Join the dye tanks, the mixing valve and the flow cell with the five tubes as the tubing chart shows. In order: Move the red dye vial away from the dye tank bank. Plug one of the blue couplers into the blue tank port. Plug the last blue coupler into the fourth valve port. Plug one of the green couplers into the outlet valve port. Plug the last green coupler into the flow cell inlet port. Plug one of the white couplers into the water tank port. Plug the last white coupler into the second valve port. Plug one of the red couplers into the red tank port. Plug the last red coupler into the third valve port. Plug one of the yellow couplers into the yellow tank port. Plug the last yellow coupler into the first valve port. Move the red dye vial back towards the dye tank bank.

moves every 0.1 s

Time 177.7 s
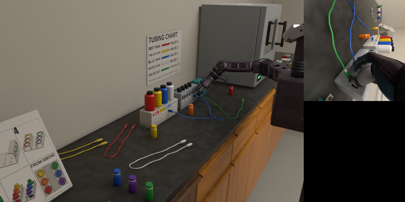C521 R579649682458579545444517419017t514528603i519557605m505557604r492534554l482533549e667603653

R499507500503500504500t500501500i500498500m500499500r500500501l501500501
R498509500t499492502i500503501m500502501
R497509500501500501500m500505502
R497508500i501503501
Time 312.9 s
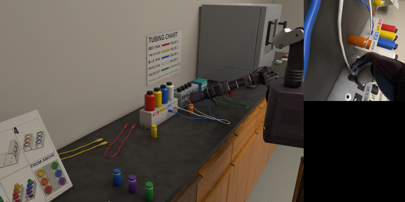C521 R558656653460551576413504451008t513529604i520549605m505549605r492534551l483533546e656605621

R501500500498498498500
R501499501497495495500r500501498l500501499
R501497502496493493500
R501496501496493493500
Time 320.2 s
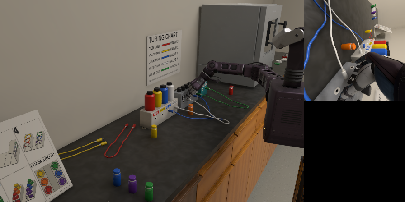C521 R561644655461582542443514419056t512493604i513586605m505536563r492534556l482533550e646601622

R515491488499510501500i500486500
R516491487499510501500t500508500i500489500
R512493490499507500500t500514500i500489500
Rt500514500i500488500
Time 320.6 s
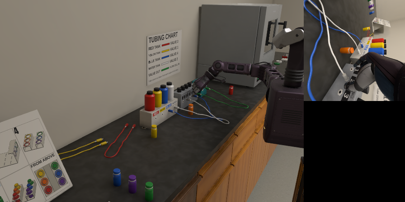C521 R567641651465582546433513427030t513510605i513569605m505536562r492534556l482533550e655601621

R501499498500501500500i500488500
Rt500503499i500494499
Rt501516496i502483496m500500498r500500498l500500498
R500499499t500505499i500493499m500500499r500500499l500501500 B500501500
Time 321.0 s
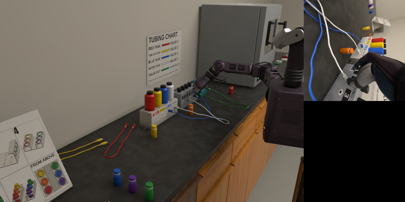C521 R567641650466582546432513427012t513522604i513557604m505536562r492533555l482533550e656601621

Rt501517495i502482495m500500498r500500498l500501499 B502506500
Rt500493502i499507502m500500501r500500501l500500501 B504516500
B507527500
Rt499489503 B510538501
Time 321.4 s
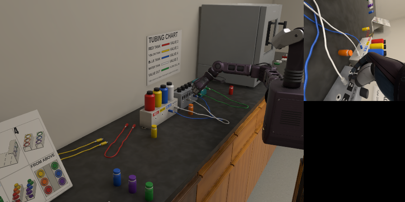C521 R564641646466582546433512427006t513526604i513553604m505536562r492533555l482533550e652601616

B513547501
B515555501
Rt500499500 B516560501
B517564501
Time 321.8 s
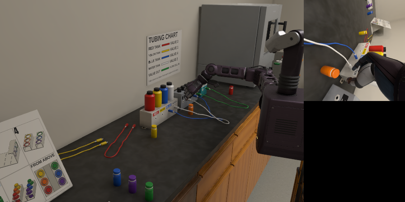C521 R552640629466582546433513427013t512522605i513557605m505536562r492533555l482533550e639601597

B517566500
B517566500
B517565501
B517561501
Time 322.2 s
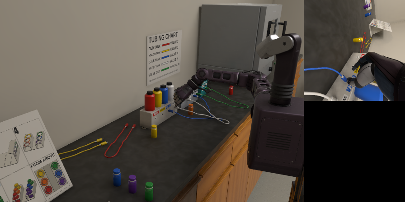C521 R534640602466582546433513427013t513521604i513557605m505536562r492533555l482533550e622601573

B515556501
B513550501
B511541501
B509532500
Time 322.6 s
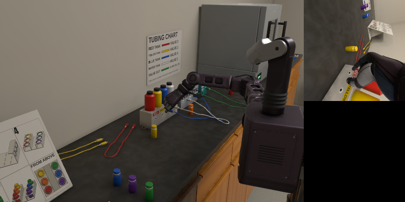C521 R520640584465582546433513427013t513521604i513557605m505536562r492533555l482533550e609601555

B506521500
B502511500
hold
hold
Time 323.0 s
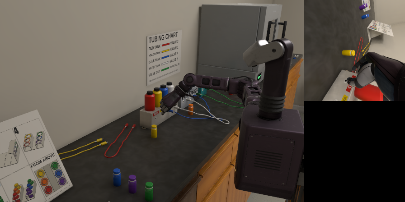C521 R517640579466582546433513427013t513521604i513557605m505536562r492533555l482533550e606601550

hold
hold
hold
hold
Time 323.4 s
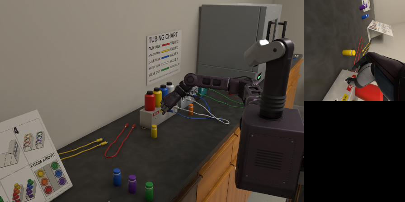C521 R517640579465582546433513427013t513521604i513557605m505536562r492533555l482533550e606601550

hold
R496497492500504500500
R492495483499509501500
R486492474499514501500
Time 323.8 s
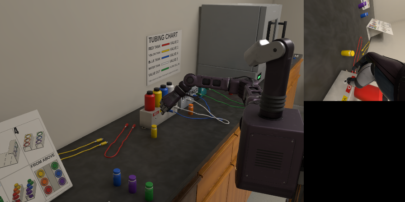C521 R516640577468582547429512430013t513521604i513557605m505536562r492533555l482533550e606601550

R483491470498517501500
R479491473498519501500
R477493480498520501500
R473494491499520502500
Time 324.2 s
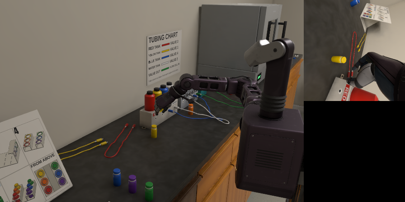C521 R509637568479583552414510449013t513521604i513557605m505536562r492533555l482533550e602601551

R470496501499520502500
R467498511499521502500
R466499517499520502500
R465499520499520503500
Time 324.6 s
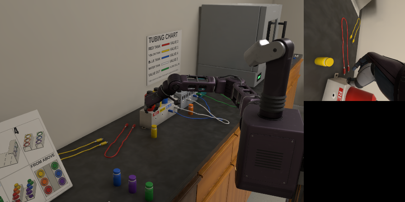C521 R499636570490583555405507471013t513521604i513557605m505536562r492533555l482533550e589600552

R466500521500520503500e459495495
R468504520500521502500e458498494
R470509519500520502500e459500491
R474518516500520502500
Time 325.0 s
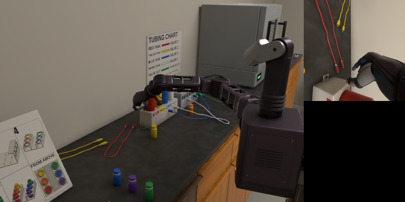C521 R485637580504584554400504501013t513521604i513557605m505536562r492533555l482533550e572599550

R478523514501520503500
R482527511501520503500
R486531508501519502500
R490527506501515501500
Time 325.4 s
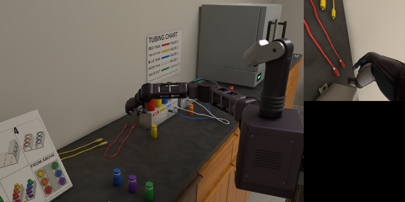C521 R477648585516584552404501527013t513521604i513557605m505536562r492533555l482533550e559603545

R494520504501511501500
R498510502
R500504500
R501500499500500500500
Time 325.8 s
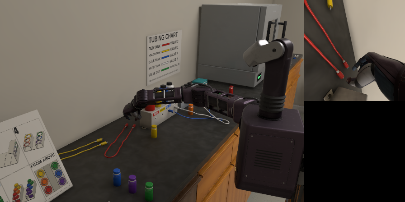C521 R475653586520584551407500536013t513521604i513557605m505536562r492533555l482533550e554606543

hold
hold
R502504498500496500500
R504510497500492500500
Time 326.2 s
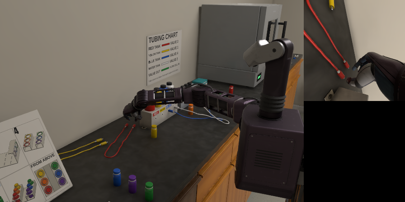C521 R476654586519584551406500534013t513521604i513557605m505536562r492533555l482533550e554606543

R505517496500491500500
R504520496500493500500
R502520497500496500500
R501516498
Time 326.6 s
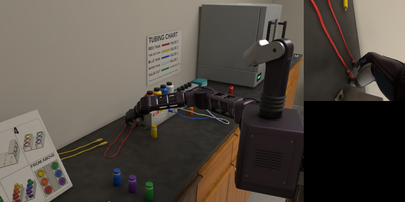C521 R477662585514584553403500526013t513521604i513557605m505536562r492533555l482533550e557610544

R501509498
hold
hold
hold
R500501499t500505500i500495500
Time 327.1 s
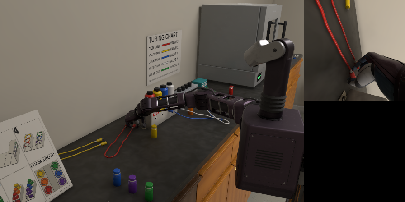C521 R477663585514584553403500526014t512521604i513558605m505536562r492533555l482533550e557611544

hold
Ri500495500
R501502500t501505500i501493500
Ri501493500
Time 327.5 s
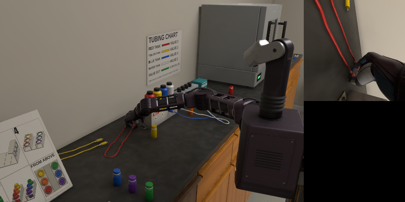C521 R476663585514584553403500525007t512526604i512556606m505536562r492533555l482533550e557611544

R502501499t500504500i501492499
R502498500t500504500i501490499
R502492500t500504500i501490499
R502483497500499500500t500504499i501494498
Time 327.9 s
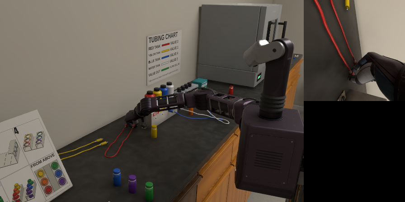C521 R477662585514584553403500526003t512528605i513551607m505536562r492533555l482533550e557610544

R504474488500496500500t502511496i502490496m500500498r500501498l500500499
R507468477499492500500t501511496i501491496m500500497r500500497l500500498e518483510
R511468466499488500500t501509496i501492497l501500498e525482511
R513470458499485500500t501510497i502490497m500500497r500500498l501500498
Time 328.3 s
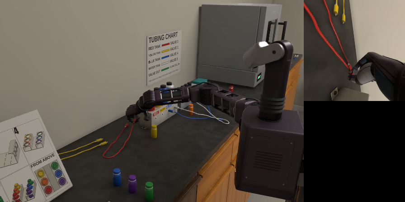C521 R478652578509584553401500516002t513529604i513550606m505537560r492534553l482533548e564605547

R514471454498484500500t501511496i502489496r500500498l501500498
R514474453498483500500t501513496i502487496m500500497r500500498
R514473453498483500500t501514495i502486495r500500498l500500498
R514473453498483500500t502516494i503485494m500500497r500500498l500500498
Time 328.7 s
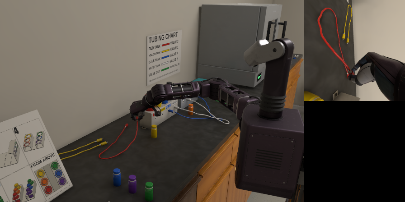C521 R483641560496585553400499494002t513529604i513550606m505537557r492533551l483533546e574601550

R514474454498484499500i503485494r500500498
R513476458499485499500m500500498r500501498l500501498
R510481466499487499500m500501498
R507486475499491499500
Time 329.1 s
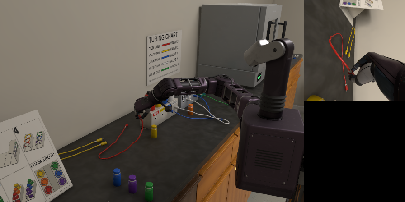C521 R487632544487586550403500474001t513530604i514550606m505537554r492534548l482534544e578598551

R504492486499495500500
Rt502510497i501489497r499501499l500501499
Rt502507498i500493498
Rl500501500
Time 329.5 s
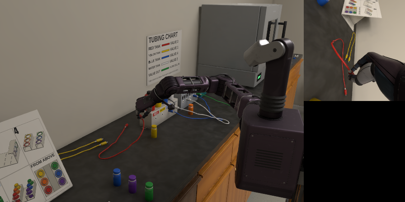C521 R488630541484586549405500470002t513530604i514551606m505538553r492535548l482534543e579598551

Rt501507498m500500501r500501500l500500501
Rr500500501
hold
R507503502500499500500
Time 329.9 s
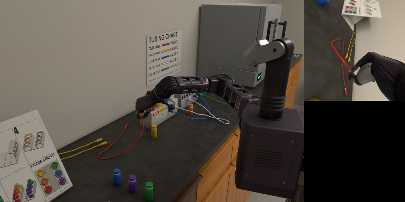C521 R488630541484586548405500470003t514529604i513551606m505538554r491535548l482535544e579598551

R518508507500497500500
R532515514500494500500
R542519519499492499500
R548523522499491499500
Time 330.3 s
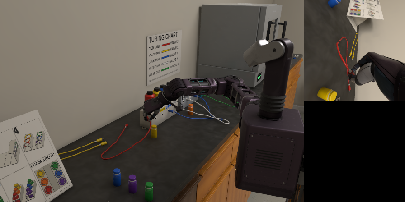C521 R498636546481586547407500464003t514529604i513551606m505538554r491535548l482535544e592600552

R550524523499490500500
R548524526500489500500
R544522530499487499500t500507498
R533519533499484498500m500500501
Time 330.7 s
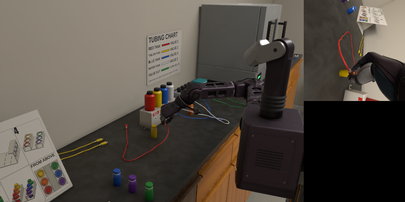C521 R515644554476587544412500452003t514529604i513551606m505538554r491535548l482535544e613602549

R520514535499481499500
R507509536500479499500t500508498
R498505535500479499500t500509497i501490497
R492503534500480499500t500511496i501489496m500500499r500501499
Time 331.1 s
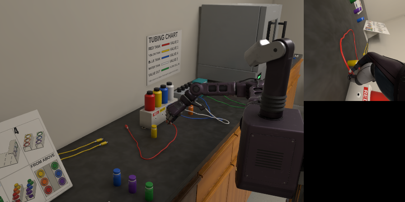C521 R522649570467588534429500430002t514530604i513551606m505538555r491535548l482535544e612602549

R488503534499481500500t500512496i502487496l500500499
R484504529500486500500t500513496i502486495m500500498
R482506521500492500500t501514495i503484494e462501505
R486505512501497500500r500500499e475500502
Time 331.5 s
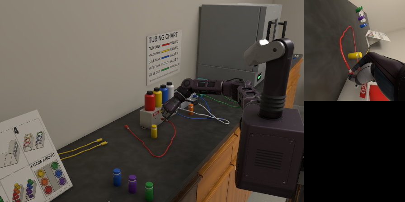C521 R517651581461588526444499417002t514530604i513550606m505538553r492536548l481535543e597603552

Rt500512496i502487496e488498502
Rt499507498i501492498
Rm500500501
Rt499506498r500500501l501500501
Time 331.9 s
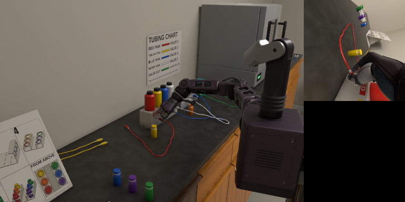C521 R515652583460588526445500417002t514530604i513551606m505538553r492536547l481535543e594603552

hold
R499499499m500500501
R498499500500498499500
R496499502500497499500
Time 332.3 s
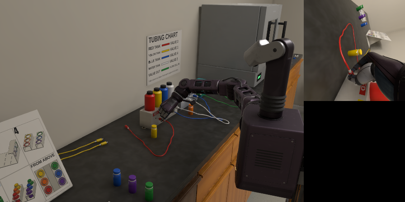C521 R515652583460588526445500417003t513529604i513551606m505538554r492536548l482535544e593603552

R495500502499497498500
R495500502499497498500
R495499503
R495499503
